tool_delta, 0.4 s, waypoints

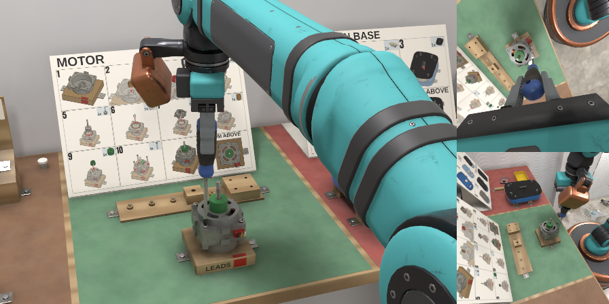R -25 398 752, 0 100 0, 4 0 -100, 33. Camera 655, 1 49 87, 100 -2 0

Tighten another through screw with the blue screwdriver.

R500497503499499412468
